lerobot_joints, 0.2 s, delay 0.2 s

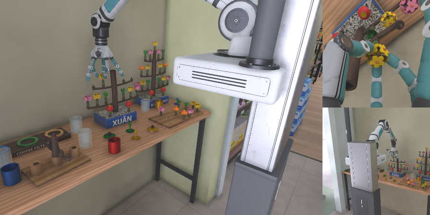R joints -5 49 80 0 51 16, 691 60 266, 0 0 -100, 98 -19 0, 27, tips 0 -20 145, 89 -29 145, 15 17 145, -12 18 145, -94 -31 143. Torso joints 848. Base. Camera -182 727 500, 56 -75 -34, -79 -61 5
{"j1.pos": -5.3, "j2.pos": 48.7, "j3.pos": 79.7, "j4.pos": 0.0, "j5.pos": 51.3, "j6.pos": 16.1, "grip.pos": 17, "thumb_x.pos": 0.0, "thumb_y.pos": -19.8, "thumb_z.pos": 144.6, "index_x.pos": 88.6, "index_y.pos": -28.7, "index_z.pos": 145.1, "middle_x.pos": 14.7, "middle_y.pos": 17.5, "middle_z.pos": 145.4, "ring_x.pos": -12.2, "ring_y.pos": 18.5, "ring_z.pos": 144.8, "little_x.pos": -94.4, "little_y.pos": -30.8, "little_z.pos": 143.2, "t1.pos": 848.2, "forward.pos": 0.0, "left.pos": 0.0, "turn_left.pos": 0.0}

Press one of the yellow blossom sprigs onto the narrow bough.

{"j1.pos": -5.0, "j2.pos": 48.3, "j3.pos": 80.4, "j4.pos": 0.0, "j5.pos": 51.3, "j6.pos": 15.7, "grip.pos": 18, "thumb_x.pos": 0.0, "thumb_y.pos": -20.5, "thumb_z.pos": 144.5, "index_x.pos": 88.7, "index_y.pos": -28.7, "index_z.pos": 145.0, "middle_x.pos": 15.6, "middle_y.pos": 18.0, "middle_z.pos": 144.8, "ring_x.pos": -13.0, "ring_y.pos": 19.1, "ring_z.pos": 144.6, "little_x.pos": -94.9, "little_y.pos": -31.0, "little_z.pos": 143.0, "t1.pos": 847.9, "forward.pos": -0.1, "left.pos": 0.1, "turn_left.pos": 0.0}
